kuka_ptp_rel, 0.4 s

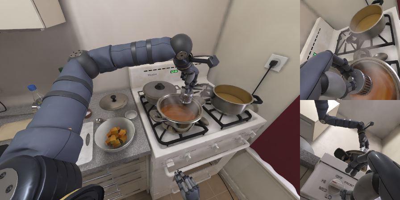R joints 21 16 -86 54 34 83 0, 382 47 821, 50 86 1, 1 -2 100, 35, tips 15 22 125, 23 72 125, 6 72 125, -10 40 66, -21 39 60. L joints 108 40 -90 99 77 -75 51, 593 135 1188, 0 0 -100, -98 18 0, 6, tips 14 -40 124, 23 -59 125, 6 -63 125, -10 -43 56, -22 -42 51. Torso joints 749. Base. Head 32 38. Camera 124 46 1473, 67 42 -61, 53 -85 0

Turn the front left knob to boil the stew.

R: PTP_REL {A1 -0.02, A2 0.00, A3 -0.01, A4 -0.04, A5 -0.01, A6 0.06, A7 0.01}
R: GRIP(34.8)
L: PTP_REL {A1 -6.41, A2 -2.58, A3 -2.32, A4 1.31, A5 -7.63, A6 3.96, A7 5.68}
L: GRIP(0.0)
